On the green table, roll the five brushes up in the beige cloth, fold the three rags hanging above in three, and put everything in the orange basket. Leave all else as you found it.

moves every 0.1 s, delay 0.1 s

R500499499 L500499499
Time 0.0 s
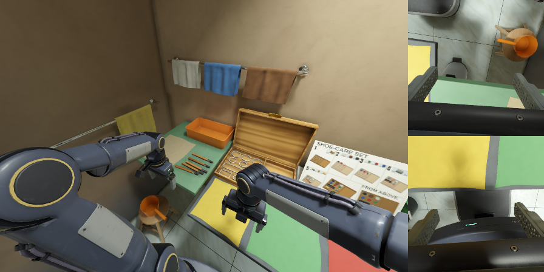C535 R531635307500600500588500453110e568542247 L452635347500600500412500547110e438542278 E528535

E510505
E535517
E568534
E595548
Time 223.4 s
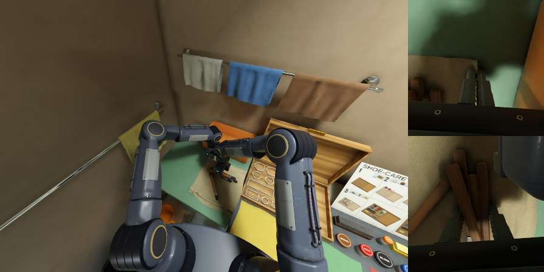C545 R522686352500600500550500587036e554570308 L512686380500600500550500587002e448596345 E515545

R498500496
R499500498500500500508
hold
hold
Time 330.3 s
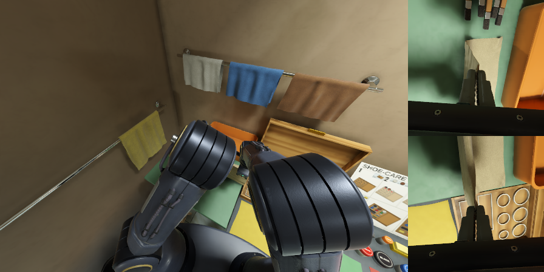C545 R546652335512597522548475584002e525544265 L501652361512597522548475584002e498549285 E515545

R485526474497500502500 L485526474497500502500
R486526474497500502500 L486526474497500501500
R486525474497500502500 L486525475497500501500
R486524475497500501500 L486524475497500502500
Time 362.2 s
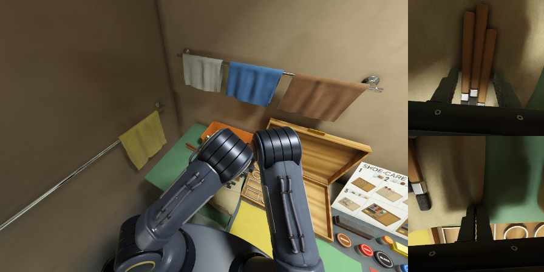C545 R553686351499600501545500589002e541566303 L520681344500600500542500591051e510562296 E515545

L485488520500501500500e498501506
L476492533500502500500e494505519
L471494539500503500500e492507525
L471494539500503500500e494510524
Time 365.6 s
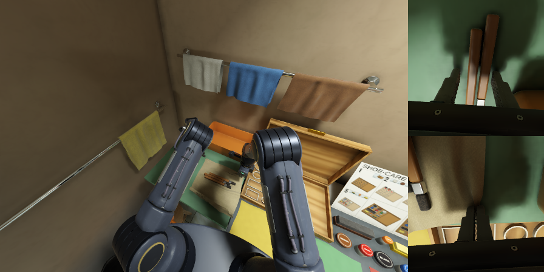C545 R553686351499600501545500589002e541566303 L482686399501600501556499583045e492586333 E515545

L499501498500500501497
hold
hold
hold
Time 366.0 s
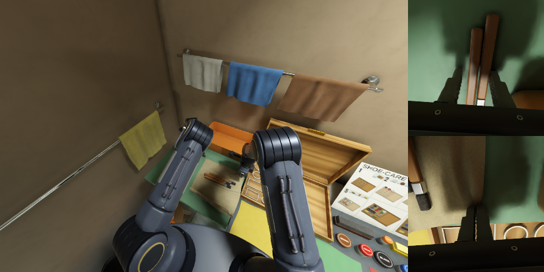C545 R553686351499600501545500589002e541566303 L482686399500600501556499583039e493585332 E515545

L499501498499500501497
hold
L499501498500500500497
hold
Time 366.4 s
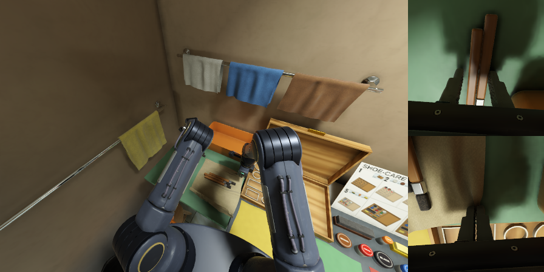C545 R553686351499600501545500589002e541566303 L482686399500600501556499583033e493586332 E515545

L499501498499500501497
L499501498499500501500
L499501498500500501497
hold
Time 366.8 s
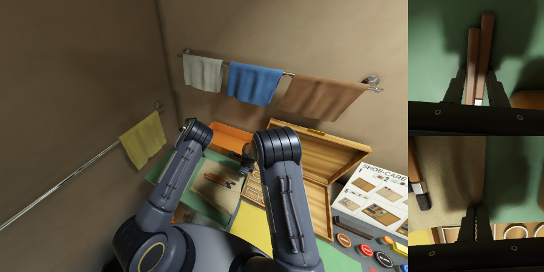C545 R553686351499600501545500589002e541566303 L482686399501600501556499583029e492585332 E515545

hold
L500501499499500501497
hold
L499501498499500500497
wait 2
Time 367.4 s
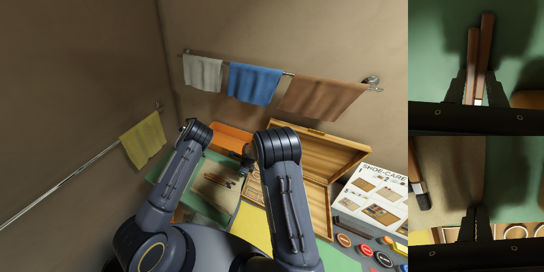C545 R553686351499600501545500589002e541566303 L481686398501600501556499583028e492585332 E515545

L499501499500500501500
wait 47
L499501498
hold
hold
L499498498
L500495497
L501493497
L502492495
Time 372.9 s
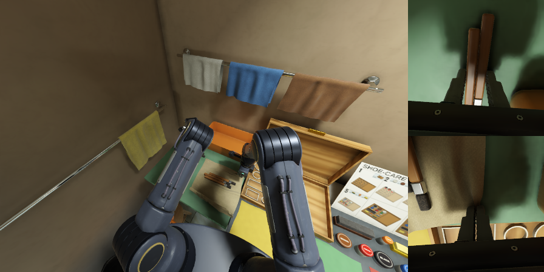C545 R553686350499600500545500589002e541566303 L481685398500600500556499583028e493585332 E515545

L504492491500499500500
L508491485500498500500
L513491477500497500500
L517492472500496500500
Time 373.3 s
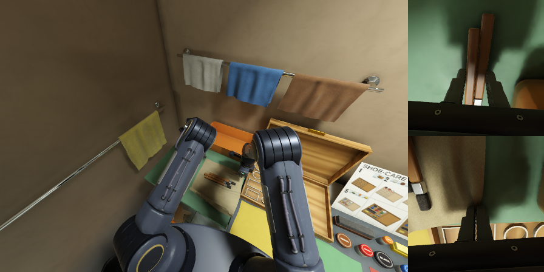C545 R553686350499600500545500589002e541566303 L484682393500600500554499584028e495581329 E515545

L520493467500497500500
L521495466500497500500
L523497464500497500500
L525498462499497501500
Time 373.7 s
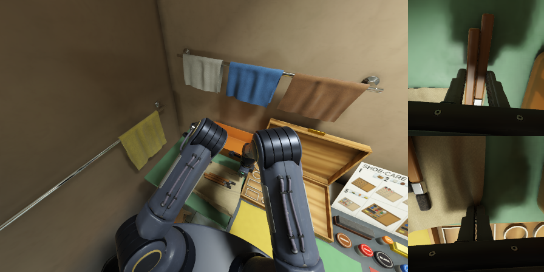C545 R553686351499600501545500589002e541566303 L492679380500600501550499587028e501574319 E515545

L527499459499498500500
L528499458500498500500
L529499456500498500500e513488468
L528499459500498500500e505486474
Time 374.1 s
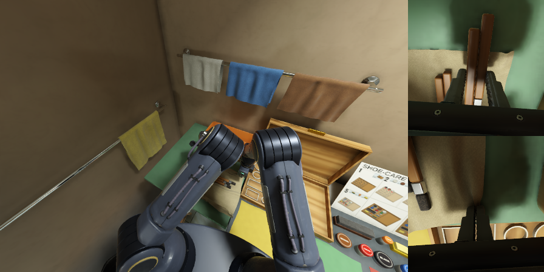C545 R553686351499600501545500589002e541566303 L504679363500600501547499588028e509568306 E515545

L525499465500497500500e500487480
L523499470e498489485
L519500477499498500500e498493491
L515501481e501497493
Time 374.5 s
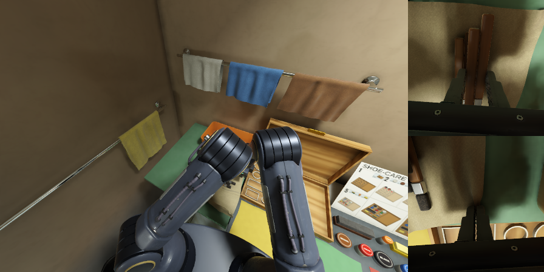C545 R553686351499600501545500589002e541566303 L514679349500600501544499590028e510563296 E515545

L511502487e502499495
L508502491500499500500e501500498
L504503495
L501503498
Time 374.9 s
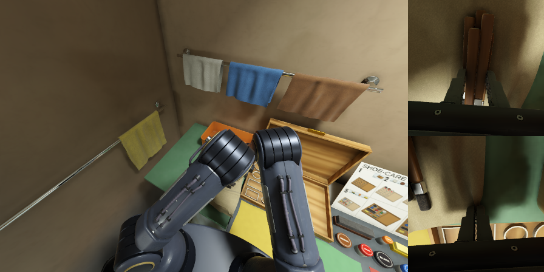C545 R553686351499600501545500589002e541566304 L519680344500600500542500591028e510562294 E515545

L500504499
L500504499e497501506
hold
hold
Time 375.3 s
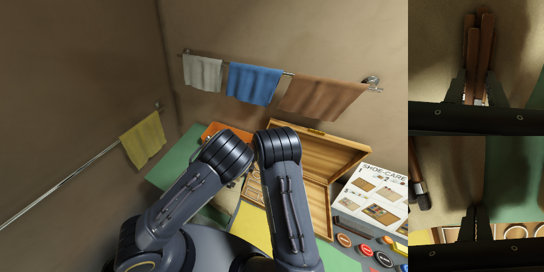C545 R553686351499600501545500589002e541566303 L519682344500600500542500591028e510562295 E515545

hold
L500499500500500500508
hold
hold
L499500499
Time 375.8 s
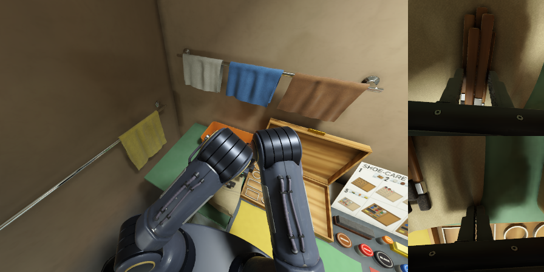C545 R553686351499600501545500589002e541566303 L519682344500600500542500591036e510562295 E515545

L499499499
L500495499
L500490499e501497493
L500487499e502497490
L499488501500500500497e502498492
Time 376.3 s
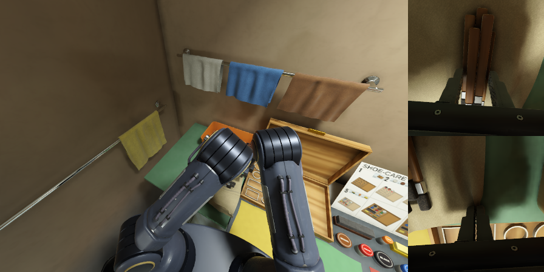C545 R553686351499600501545500589002e541566303 L519680344500600500542500591036e510561294 E515545

L494492512
L489497524
L486499531e501511519
L485499532500500500497e502513518
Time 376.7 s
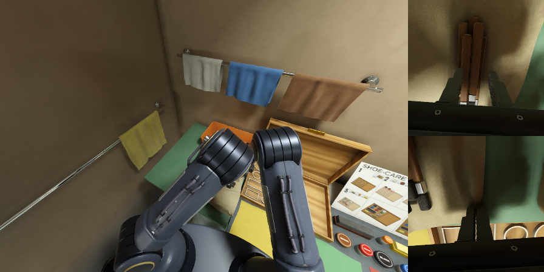C545 R553686351499600501545500589002e541566304 L517676349500600500542500591035e509561295 E515545

L486499531501500500497
L486499531501500500497
L486499531500500500497
L487500529500500500497
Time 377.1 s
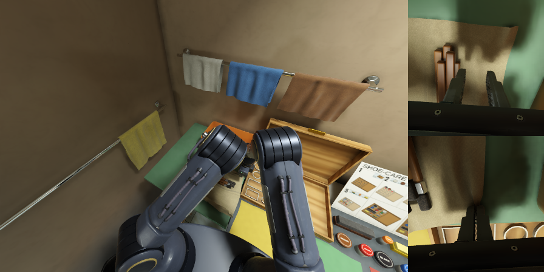C545 R553686351499600501545500589002e541566303 L511676363500600500542500591029e509566303 E515545

L489506523500500500497
L493512515501500500497
L495515511
L496514510
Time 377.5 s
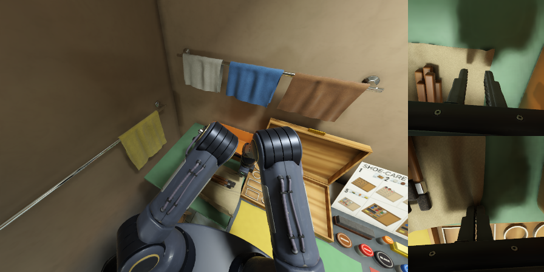C545 R553686351499600501545500589002e541566303 L506679373500600500542500591023e507571311 E515545

L497509507
hold
L500500499
hold
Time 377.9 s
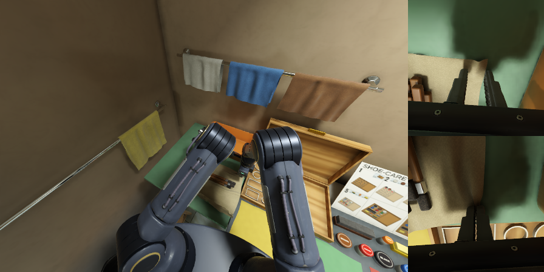C545 R553686351499600500545500589002e541566303 L505683376500600500542500591023e506574315 E515545

L500500499
R500501498 L499504499
R500500498 L498507499
R500499498 L498507499
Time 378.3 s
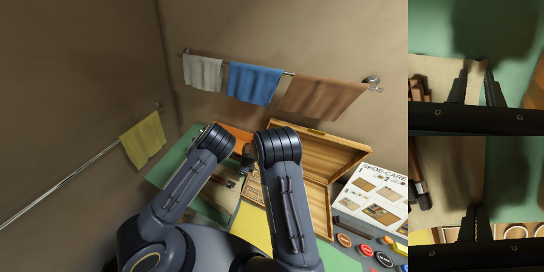C545 R553686351499600501545500589002e541566303 L505684376500600501542500591023e507575315 E515545

L499504499
R500498499 L500503499
R500497499 L500503499500500500496
R501498500
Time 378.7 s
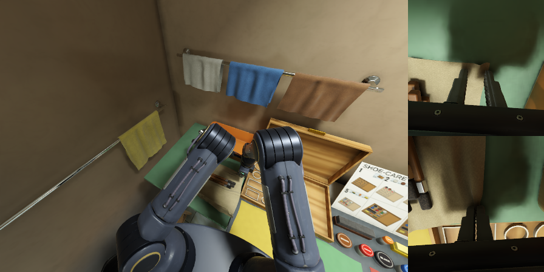C545 R553686350499600500545500589002e541565303 L505686376500600500542500591023e507576316 E515545

L500502499500500500496
hold
R500499500 L500502499500500500496
R501499501
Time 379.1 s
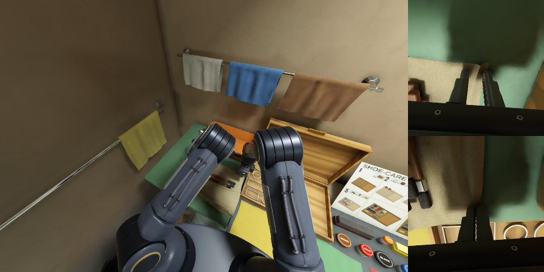C545 R553686350499600500545500589002e541565303 L505686376500600500542500591019e507576316 E515545

R501499502 L500502498500500500496
R501500502
L500502499500500500505
L499502499500500500505
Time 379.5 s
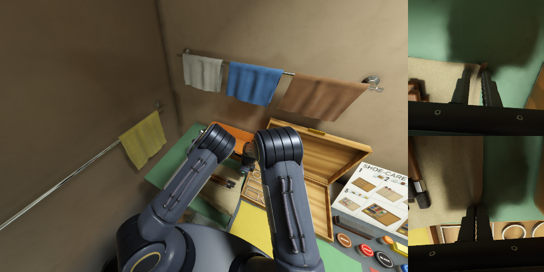C545 R554685351499600500545500589002e541566303 L505686376500600501542500591015e507576316 E515545

R500499500 L499502499500500500505
L499502498500500500505
L500502499500500500505
L500502499500500500505
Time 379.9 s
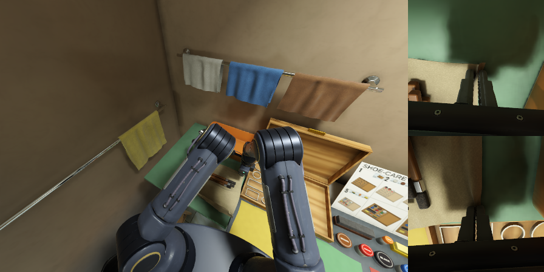C545 R554685352499600500545500589002e542566303 L505686376500600501542500591006e507576316 E515545

L499502499500500500505
L499502498500500500505
hold
hold
R500496498503500498500 L499497498502500499500
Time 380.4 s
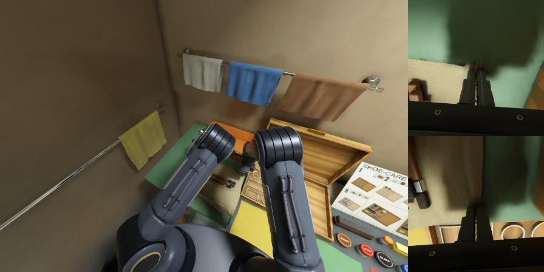C545 R554685352499600500545500589002e542566303 L505686376500600501542499591002e507576316 E515545

R499493497505499497500 L499493498505500497500
R498491497506499497500 L499489498507500497500
R498491496507499497500 L499488497506500497500
R499490496507500497500 L499487496507500497500
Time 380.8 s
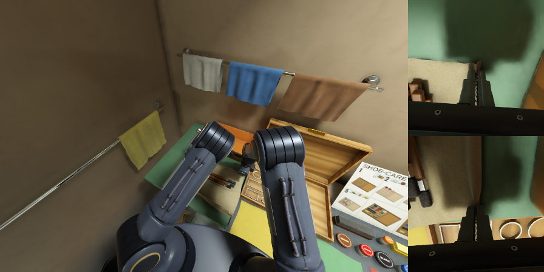C545 R554683351502600506544494590002e540563300 L504684376503600507542493591002e505572314 E515545

R498489495508500496500 L498486495508500496500
R498488494508500496500 L498486493508500496500
R497488493508500496500 L497486493508500497500
R497489493507500496500 L496488492508500497500
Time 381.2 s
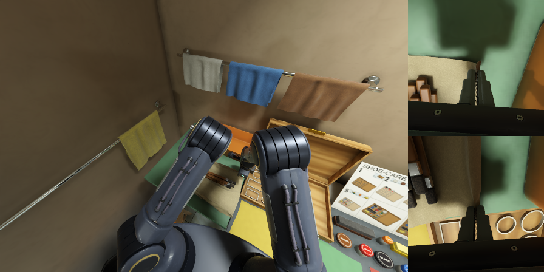C545 R553679349507598517543481588002e537558294 L504678374508598517541481589002e501564309 E515545

R497490493508500496500 L496488492508500496500e479480495
R496491492508500496500 L496489491508500496500e476481496
R495491490508500495500 L495490490508500496500e473482497
R495491488509500495500 L495491488508500496500e467483500
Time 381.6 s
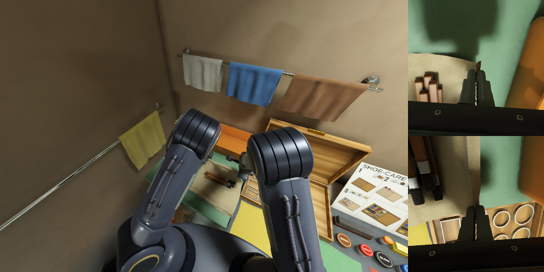C545 R552675347512595528542469586002e531554288 L502674371513595529540469586002e493556306 E515545

R495491488509500496500 L494492487508500496500e460484504
R495493488508500496500 L494494487509500496500e452488509
R495496489508500496500 L494496487508500496500
R494498489508500496500 L493498487507500497500
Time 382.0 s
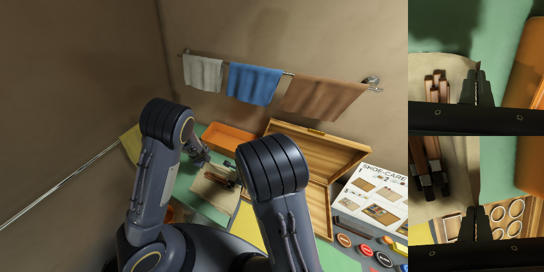C545 R550672342518590540539456581002e524552281 L500671366519590540538456582002e477549307 E515545

R495499489508500496500 L494498488508500497500
R495500489507501496500 L495499489508500496500
R495500489507500497500 L496498489508501496500
R496500489507500497500 L496499489507501497500
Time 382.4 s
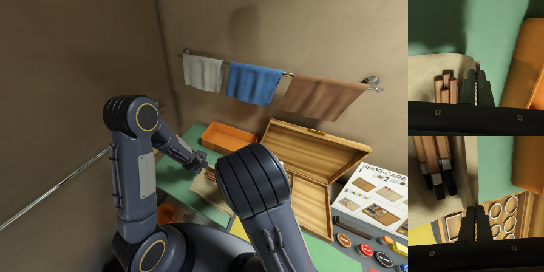C545 R547671338524584550537445575002e515553276 L497670361522584550535445576002e456550313 E515545

R497501489507500497500 L496501488507500496500e480511512
R495502488507500496500 L496503487507500496500e482514515
R494504488507500496500e477513493 L495505486508500496500
R495505489508500497500e478516496 L495506487508500497500
